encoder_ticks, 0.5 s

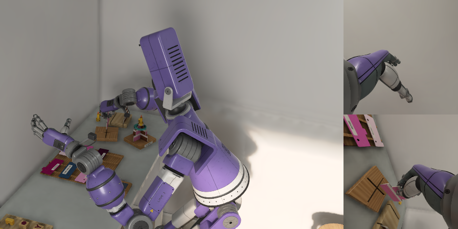R joints -1 61 28 134 24 -80 15, 398 -470 110, 2 -57 -82, 100 -2 4, 0, tips 15 41 124, 23 54 125, 6 54 125, -10 42 56. L joints 57 27 2 122 63 -42 74, 549 133 412, 28 -95 17, -93 -31 -22, 96, tips 15 12 123, 21 -106 124, 4 -106 125, -13 -107 122. Torso joints 406. Base. Camera 255 1474 1166, -9 -88 -47, -100 5 8
2039,2740,2372,3570,2318,1137,2215,0,15,41,124,23,54,125,6,54,125,-10,42,56,2693,2353,2065,3432,2763,1573,2893,96,15,12,123,21,-106,124,4,-106,125,-13,-107,122,406,0,0,2048

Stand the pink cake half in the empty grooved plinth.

2066,2766,2269,3599,2265,1136,2273,0,17,62,116,22,45,122,5,45,121,-10,42,56,2688,2353,2065,3430,2766,1576,2888,96,15,12,123,21,-106,124,4,-106,125,-13,-107,122,408,0,0,2048
